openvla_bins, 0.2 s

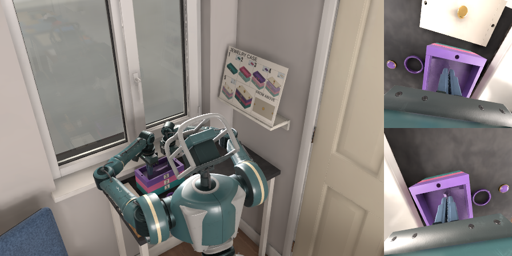R -114 184 1854, 2 86 52, 61 40 -68, 2. L -214 225 1792, 1 85 52, -60 -41 69, 2. Base. Camera 1240, -2 -85 -52

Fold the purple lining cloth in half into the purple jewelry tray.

126 129 131 128 128 128 0 126 128 131 128 128 128 0 128 128 128
